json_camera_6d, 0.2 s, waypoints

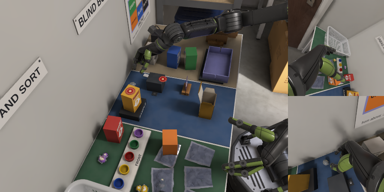R -25 -120 1055, -39 91 17, -59 -39 71, 22, tips 15 21 124, 15 72 125, 6 43 74, -10 40 66, -22 39 59. L 213 117 583, -89 -8 44, 24 -92 33, 96, tips 15 12 123, 21 -106 124, 4 -106 125, -13 -107 122, -28 -104 102. Base. Camera 789, -7 -65 -75
{"right": {"position": [-0.025, -0.120, 1.055], "rotation": [-0.706, -0.176, -0.686, -0.591, -0.387, 0.708], "gripper": 0.022, "thumb": [0.015, 0.021, 0.124], "index": [0.015, 0.072, 0.125], "middle": [0.006, 0.043, 0.074], "ring": [-0.010, 0.040, 0.066], "little": [-0.022, 0.039, 0.059]}, "left": {"position": [0.213, 0.117, 0.583], "rotation": [-0.378, -0.396, -0.837, 0.238, -0.915, 0.325], "gripper": 0.096, "thumb": [0.015, 0.012, 0.123], "index": [0.021, -0.106, 0.124], "middle": [0.004, -0.106, 0.125], "ring": [-0.013, -0.107, 0.122], "little": [-0.028, -0.104, 0.102]}, "base": [0.000, 0.000, 0.000]}

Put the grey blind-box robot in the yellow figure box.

{"right": {"position": [-0.029, -0.108, 1.054], "rotation": [-0.705, -0.174, -0.688, -0.595, -0.384, 0.706], "gripper": 0.022, "thumb": [0.015, 0.021, 0.124], "index": [0.015, 0.072, 0.125], "middle": [0.006, 0.043, 0.074], "ring": [-0.010, 0.040, 0.066], "little": [-0.021, 0.039, 0.060]}, "left": {"position": [0.213, 0.117, 0.583], "rotation": [-0.377, -0.396, -0.837, 0.238, -0.915, 0.326], "gripper": 0.096, "thumb": [0.015, 0.012, 0.123], "index": [0.021, -0.106, 0.124], "middle": [0.004, -0.106, 0.125], "ring": [-0.013, -0.107, 0.122], "little": [-0.028, -0.104, 0.102]}, "base": [0.000, 0.000, 0.000]}
